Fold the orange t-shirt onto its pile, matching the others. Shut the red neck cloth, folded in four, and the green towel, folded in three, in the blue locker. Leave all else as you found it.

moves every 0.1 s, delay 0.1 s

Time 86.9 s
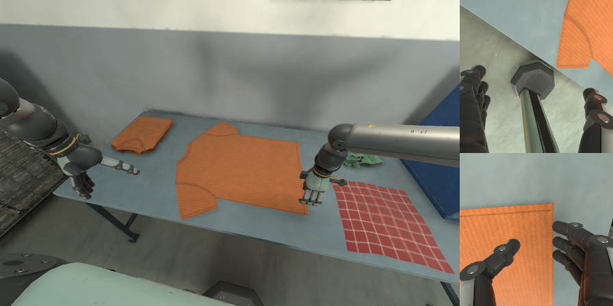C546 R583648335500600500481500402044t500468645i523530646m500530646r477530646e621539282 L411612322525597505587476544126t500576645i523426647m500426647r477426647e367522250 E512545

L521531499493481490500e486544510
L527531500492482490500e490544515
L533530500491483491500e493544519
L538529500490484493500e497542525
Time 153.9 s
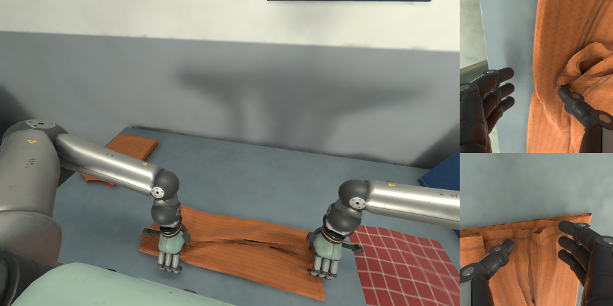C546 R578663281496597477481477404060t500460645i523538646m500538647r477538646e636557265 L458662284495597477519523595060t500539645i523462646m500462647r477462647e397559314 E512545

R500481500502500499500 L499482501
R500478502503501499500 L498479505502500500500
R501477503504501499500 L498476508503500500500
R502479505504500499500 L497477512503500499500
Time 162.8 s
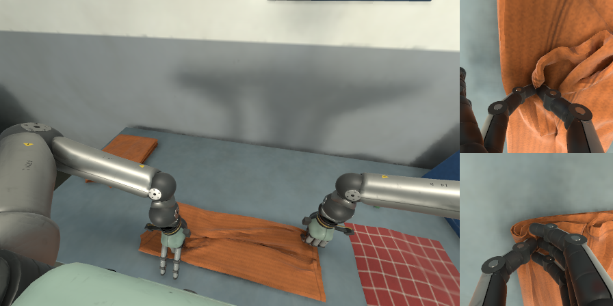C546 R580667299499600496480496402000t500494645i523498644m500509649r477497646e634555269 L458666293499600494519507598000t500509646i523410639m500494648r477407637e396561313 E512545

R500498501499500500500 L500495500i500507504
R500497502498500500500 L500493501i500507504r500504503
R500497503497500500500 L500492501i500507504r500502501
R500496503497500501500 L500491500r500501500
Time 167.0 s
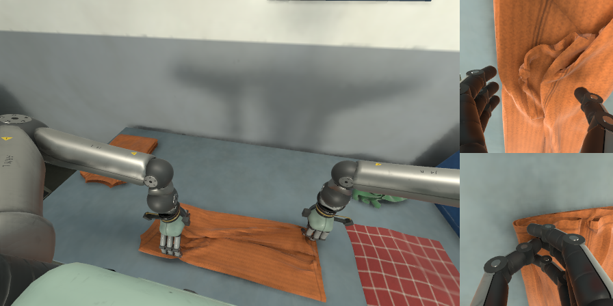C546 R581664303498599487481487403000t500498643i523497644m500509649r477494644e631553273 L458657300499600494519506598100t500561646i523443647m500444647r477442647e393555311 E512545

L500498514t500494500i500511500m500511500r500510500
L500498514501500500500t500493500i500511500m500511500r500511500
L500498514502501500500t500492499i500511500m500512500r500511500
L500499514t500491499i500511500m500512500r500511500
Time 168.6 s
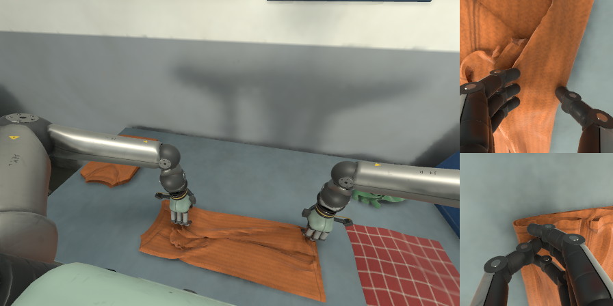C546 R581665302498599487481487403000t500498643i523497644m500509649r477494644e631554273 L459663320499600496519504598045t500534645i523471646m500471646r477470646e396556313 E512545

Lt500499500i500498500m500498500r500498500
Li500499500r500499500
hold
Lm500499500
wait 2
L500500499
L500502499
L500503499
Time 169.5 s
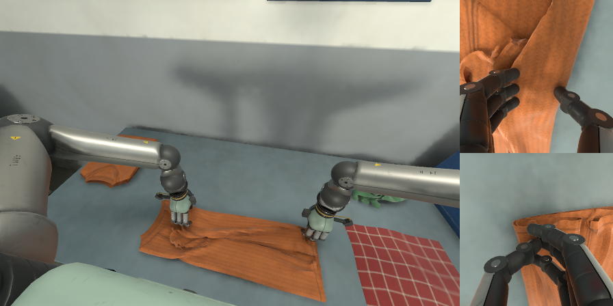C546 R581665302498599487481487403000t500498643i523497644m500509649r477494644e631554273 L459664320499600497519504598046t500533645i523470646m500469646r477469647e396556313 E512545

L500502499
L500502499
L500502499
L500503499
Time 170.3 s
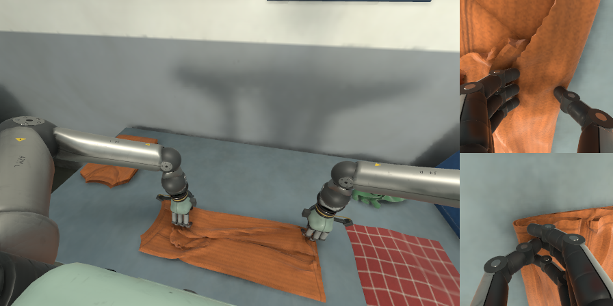C546 R581665302498599487481487403000t500498643i523497644m500509649r477494644e631554273 L459667320499600497519504598046t500533645i523470646m500469646r477469647e396558314 E512545

L500503499
L500502499
L500502499
L500503499t500500501
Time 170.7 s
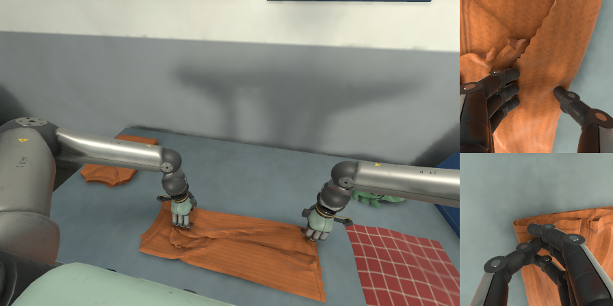C546 R581665302498599487481487403000t500498643i523497644m500509649r477494644e631554273 L459668320499600497519504598046t500533644i523470646m500469646r477469647e397559314 E512545

L500499499
Lt500500501
hold
hold
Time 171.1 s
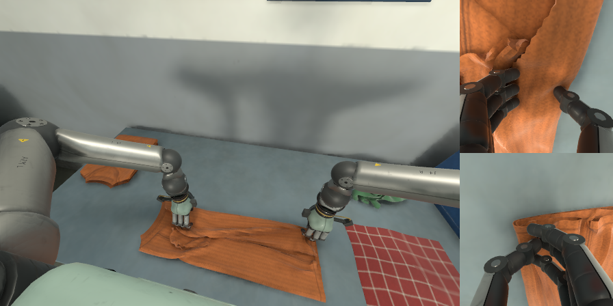C546 R581665302498599487481487403000t500498643i523497644m500509649r477494644e631554273 L459668320499600497519503598046t500533645i523470646m500469646r477469647e396559314 E512545

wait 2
Lt500498500i500501500r500501500
Lt500495499i500504500m500504500r500504500
Lt500494499i500505500r500505500
Lt500494500m500504500r500505500
Lt500495500i500505500m500504500r500505500
Lt500495500i500504500m500504500r500505500
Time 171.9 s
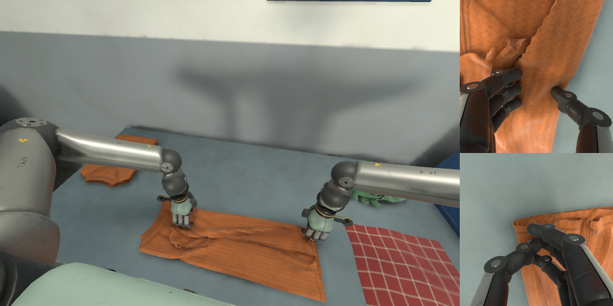C546 R581665302498599487481487403000t500498643i523497644m500509649r477494644e631554273 L459668320499600497519503598037t500528645i523474646m500473646r477474647e397559314 E512545

Lt500495500i500504500m500504500r500505500
Lt500495500i500504500m500504500r500505500
Lt500495500i500504500m500504500r500505500
Lt500495500i500504500m500504500r500505500
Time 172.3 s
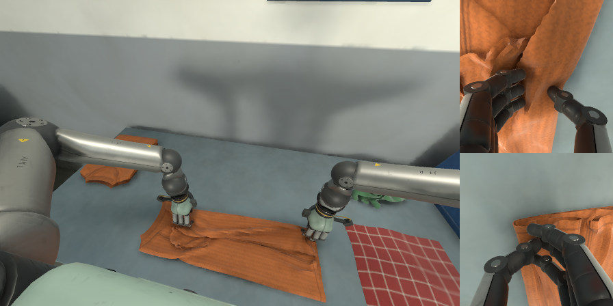C546 R581665302498599487481487403000t500498643i523497644m500509649r477494644e631554273 L459668320499600497519503598028t500523645i523479646m500478646r477480647e397559314 E512545

Lt500495500i500504500m500504500r500505500
Lt500495500i500504500m500504500r500505500
Lt500495500i500504500m500504500r500505500
Lt500495500i500505501m500504501r500506500
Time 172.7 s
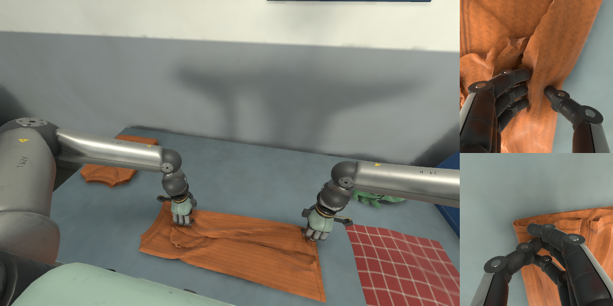C546 R581665302498599487481487403000t500498643i523497644m500509649r477494644e631554273 L459668320499600497520503598019t500518645i523483646m500482646r477484647e397559314 E512545

Lt500494499i500505500m500504500r500506499
Lt500494500i500505500m500505500r500506500
Lt500494500i500506500m500506500r500506500
Lt500495500i500506500r500506500
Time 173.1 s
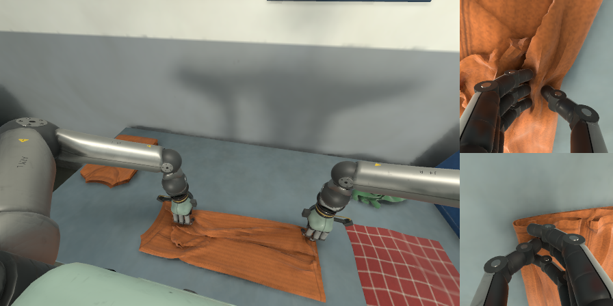C546 R581665302498599487481487403000t500498643i523497644m500509649r477494644e631554273 L459668320499600497520504598010t500514645i523488647m500486647r477489647e397559314 E512545

Lt500494500i500506500m500506500r500507499
Lt500493499i500507499m500506499r500508499
L499499500t500498499i500507499m500507499r500508499
L499498500i500507499m500507499
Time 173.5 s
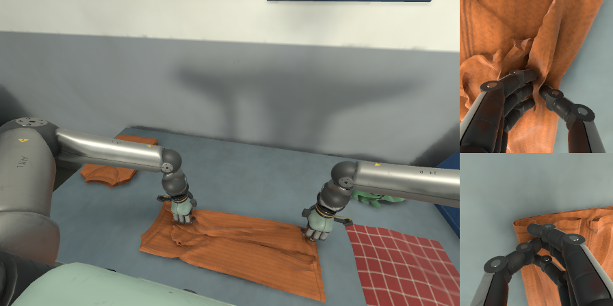C546 R581665303498599487481487403000t500498643i523497644m500509649r477494644e631554273 L459667320499600497520504598005t500512647i523494648m500490648r477494648e396558314 E512545

R500499500 L499497500i500506499m500508499
R500498501499500501500 L500495501i500505499m500508499
R501498501498500501500 L500493502t500494498i500503499m500503498r500504498
R501499501498500501500 L500492503499500500500t500489496i500504498m500505497r500506497
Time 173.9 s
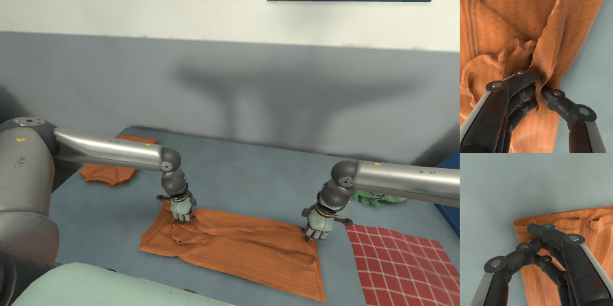C546 R581664303497599486481485403000t500499643i523497644m500509649r477494644e630554273 L459666321499600497520503598004t500515647i523497648m500493648r477497648e396557314 E512545

R501499502498500501500 L500492504498500500500t500484493i500507497m500508496r500508496
R501498502 L500493506496500501500t500482492i500508496m500510496r500509496
R501498502498500500500 L500494507496500501500
R501499502498500500500 L501495507496500501500
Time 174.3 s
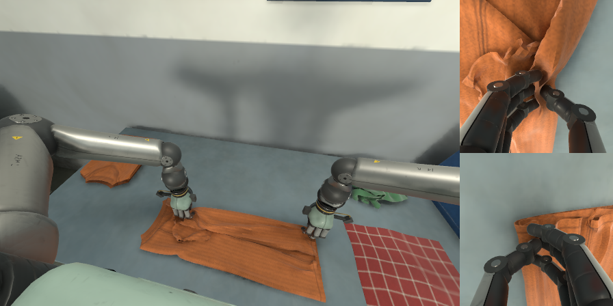C546 R581664304497598482481482403000t500499643i523497644m500509649r477494644e630553274 L459663324498600492519508598003t500513646i523500646m500492648r477501646e397556314 E512545

R500499502498500500500 L501496506496500501500
R500499501 L501497506497500501500
R501499501499500500500 L501498505
Rt500496502i500506503m500494498r500510503 L501498503499500500500
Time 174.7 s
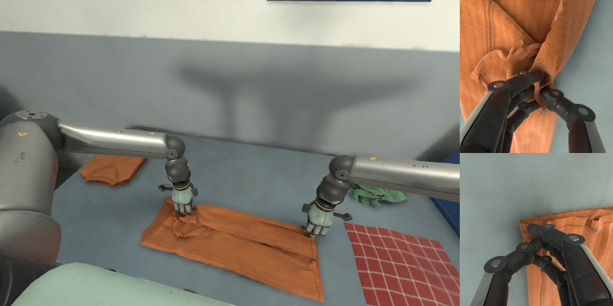C546 R582664305496598480481480404000t500499643i523497644m500509649r477494644e628553276 L459662326497599487519513597003t500512646i523500646m500492648r477502646e400555316 E512545

hold
Rm500494497
Rt500501500i500502500m500494497r500503500
Rt500502499i500500499m500493497r500500499
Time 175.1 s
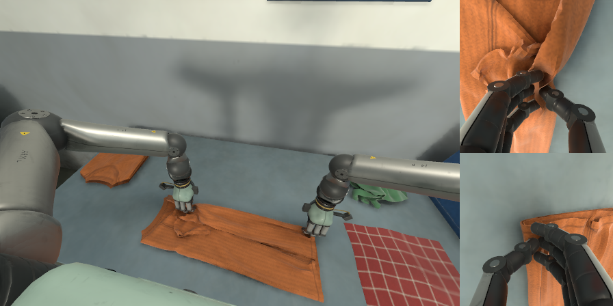C546 R582664305496598480481479404000t500495644i523503646m500509649r477503646e628553276 L459661327497599486519514597003t500512646i523500646m500492648r477502646e400555316 E512545

Rt500504498i500499499m500493497r500498499
Rt500506497i500498499m500492496r500498499
Rt500506497i500498499m500491496r500498499
Rt500506497i500498499r500498499
Rt500507497i500498499m500490496
Rr500498499
Rr500499500
Rt500505498m500490496
Rt500504498i500500501m500491496r500501500
Rt500503499i500501501
Rr500501501
Rr500501501
Rt500503499
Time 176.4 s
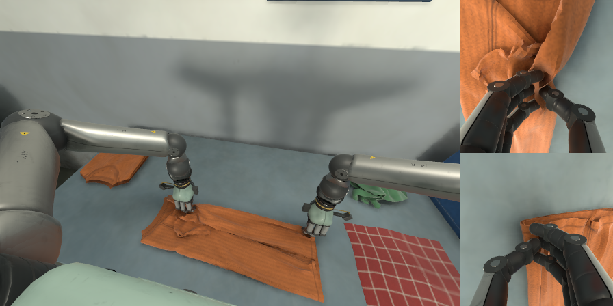C546 R582664305496598480481479404000t500497644i523501645m500509649r477501645e628553276 L459661327497599486519514597003t500512646i523500646m500492648r477502646e400555316 E512545

Rt500502499i500501500m500492497r500501500
hold
hold
Rt500504498m500491496r500499500
Ri500499500
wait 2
Rt500503499i500501500
Ri500501500r500501500
Rm500492497
hold
Rt500504498m500491496
Ri500499500
Rr500499500
Rt500504498
hold
Rt500503499m500491497
hold
Ri500501500r500501500
Rt500502499m500492496
Rm500493496
Rt500503499m500492497
Rt500505498i500499500m500491497r500499500
hold
Rt500503498
Rt500501499i500501500m500492496r500501500
Rt500501500m500492497
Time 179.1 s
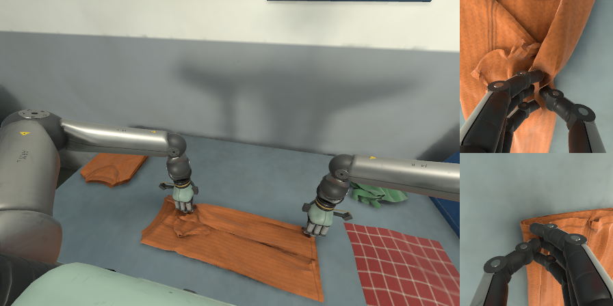C546 R582664305496598480481479404000t500497644i523501645m500509649r477501645e628553276 L459661327497599486519514597003t500512646i523500646m500492648r477502646e400555316 E512545

Rt500503499i500501500r500501500
Rt500506497i500499499m500491496r500499499
Rt500505498i500499500r500499500
Rm500491496
Rt500505498i500499500r500499500
Rt500504498i500501500r500501500
Rt500503499m500492497r500501500
Ri500501500
Rt500504498i500499500m500491496r500499500
Ri500499500r500499500
Rt500504498
Rt500503499r500501500
R500499500499500501500i500501500r500501500 L500499500
R500499501 L500500501499499500500
R501500502498500501500 L500500503498500500500
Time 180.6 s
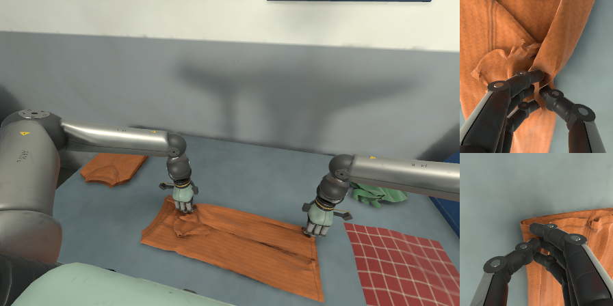C546 R582664306496598479481478404000t500497644i523501645m500509649r477501645e628554276 L459662327497599486519514597003t500512646i523500646m500492648r477502646e400555316 E512545

R501500504496500501500t500504498i500499500r500499500 L501499504497500501500
R501500505495500501500i500499500 L502499505496500501500
R502500506495500501500 L502500506496500501500
R502500506495500501500i500501500 L501500506496500501500
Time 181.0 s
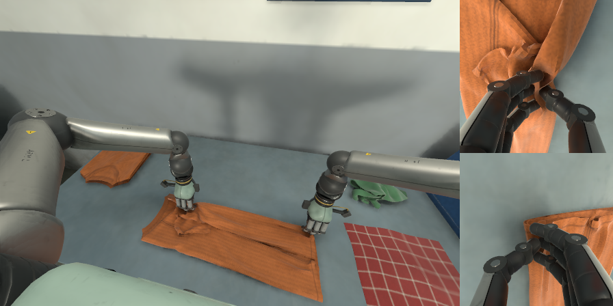C546 R582664307494596473482472406000t500497644i523501645m500509649r477501645e625554279 L460662329496598481519519596003t500512646i523500646m500491648r477502646e404555318 E512545

R502500506495500501500t500503499i500501500m500492497r500501500 L501500506496500501500
R501500505495500501500 L501500505496500501500
R501500504496500501500m500491496 L501500504497500501500
R501500503497500500500t500504498r500499500 L501499503498500500500
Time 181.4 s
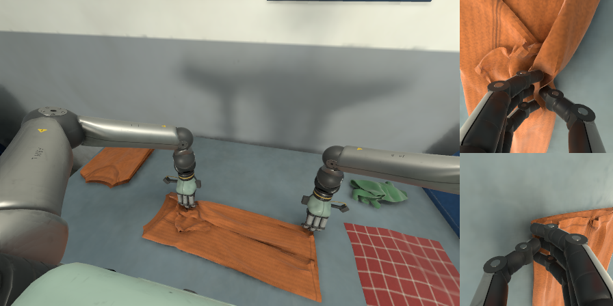C546 R583664310492593465482464408000t500497644i523501645m500509649r477501645e621555283 L461662332495597474518526595003t500512646i523500646m500491648r477502646e408556320 E512545

R500499501498500500500i500499500r500499500 L501499502499500500500
R500499500
hold
Rm500491497r500501500 L500499499500500500500
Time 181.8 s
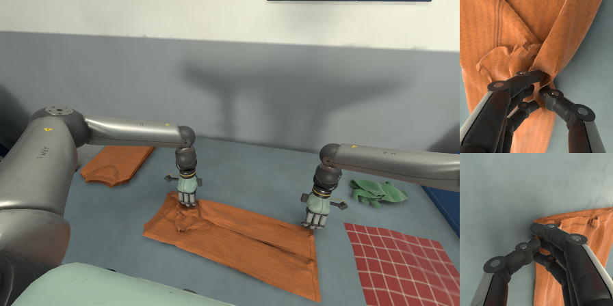C546 R583664311492593463482463409000t500497644i523500645m500509649r477500645e620555284 L461662333495596473518527594003t500512646i523500646m500491648r477502646e409556321 E512545

Rt500503499i500501500
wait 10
R499499498m500492496 Lt500485493i500505497m500511495r500504497
R499498498t500496500i500507501m500499497r500507501 L499500499t500493496i500496500m500503497r500496500
R499497498501500500500t500482501i500518502m500510499r500518502 Lt500509499i500480502m500489499r500485501
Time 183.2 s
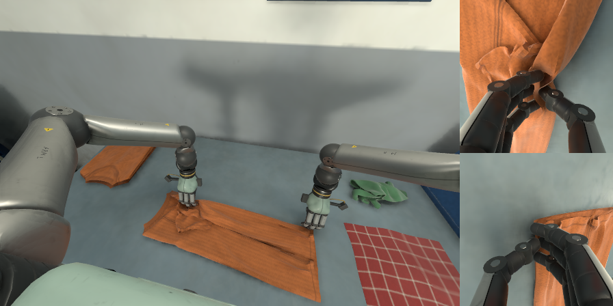C546 R583664311492593463482463409000t500496644i523503645m500510648r477502645e620555284 L461662333495596473518527594003t500512646i523500646m500491648r477501646e409556321 E512545

R499496497502500499500t500479501i500526501m500514499r500521501 L500501500501500500500t500520500i500475501m500481499r500472501
R499496497502500499500t500476500m500519499r500523500 L501501500t500522500i500479500m500479499
R499496497502500500500t500483500i500514500r500515500 L500501499501500500500t500516500i500483499m500485499r500481500
R499495497502500500500 L500501499t500508500i500490500m500493500r500489500
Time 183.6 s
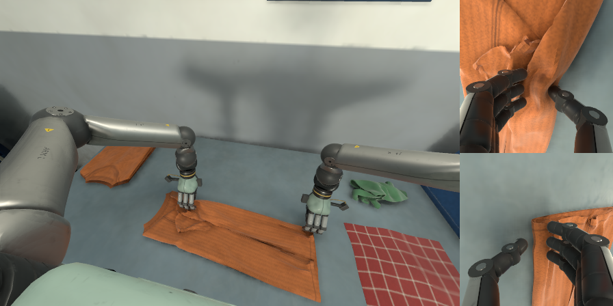C546 R582663310493594466482465408035t500473645i523527647m500526647r477526647e622554282 L461663333495597474518526595041t500530645i523475646m500471647r477475647e409556321 E512545

R499495497503500499500 L500502499501500500500t500503500m500498500
R499496497
R499497497501500500500 L500501500501500499500r500499500
R499497497501500500500
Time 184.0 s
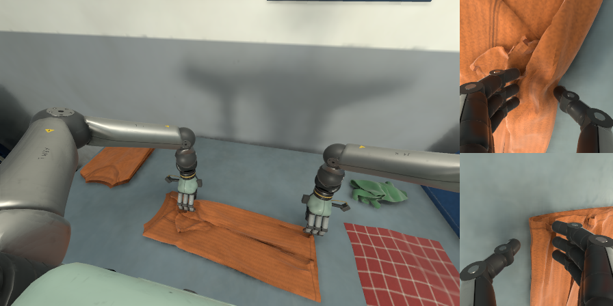C546 R582661309494595469482468407043t500469645i523529647m500530646r477529647e623553281 L461664333495597475518525595046t500533645i523470647m500469647r477469647e408557321 E512545

L500500499501500500500
hold
hold
hold
R499497497501500500500 L500496499
